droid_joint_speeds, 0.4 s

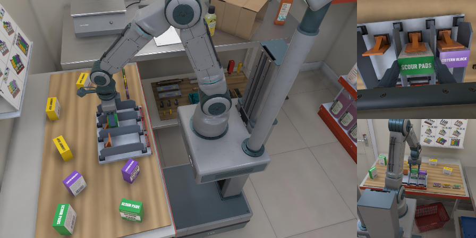R joints 9 16 -2 123 1 41 -13, 451 -75 114, 0 0 -100, 2 -100 0, 62. Torso joints 532. Base. Camera 379 640 918, -18 -62 -77, -97 23 4

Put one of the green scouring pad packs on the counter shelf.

[0.00, -0.01, 0.00, -0.01, 0.00, 0.02, 0.00, 0.29, 0.000, 0.000, 0.000, 0.000]
